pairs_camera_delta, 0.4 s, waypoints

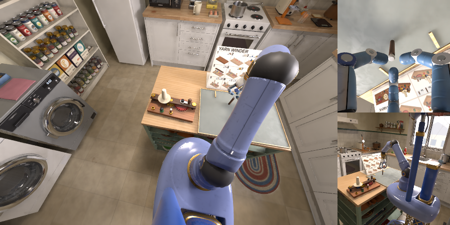R 443 -114 752, 0 50 87, -17 -85 49, 22, tips 0 -19 133, 17 10 132, -16 9 132. Base. Camera 712, 0 -50 -87

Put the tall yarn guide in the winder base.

position x=+7 y=+1 z=+5 rotation rx=+0.4 ry=+0.3 rz=-0.3 thumb thumb_x=+0 thumb_y=+0 thumb_z=+0 index index_x=+0 index_y=+0 index_z=+0 middle middle_x=+0 middle_y=+0 middle_z=+0 | base forward=+0 left=+0 turn_left=+0.0
